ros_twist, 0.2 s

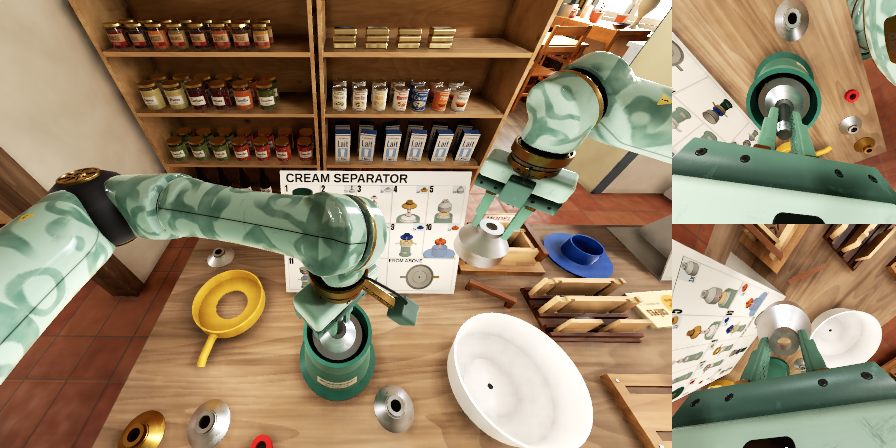R 458 -274 262, 0 1 -100, -64 -77 0, 39. L 320 -2 186, 1 1 -100, -70 71 0, 17. Base. Head 0 46. Camera 153 0 579, 70 0 -72, 0 -100 0

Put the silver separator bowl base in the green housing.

right_twist: {linear: {x: 0.000, y: 0.000, z: 0.000}, angular: {x: 0.00, y: 0.00, z: 0.00}}
right_gripper: {position: 0.000}
left_twist: {linear: {x: -0.001, y: -0.001, z: -0.004}, angular: {x: 0.00, y: 0.00, z: 0.00}}
left_gripper: {position: 0.055}
cmd_vel: {linear: {x: 0.000, y: 0.000}, angular: {z: 0.00}}
head: {pan: 0.00, tilt: 0.00}
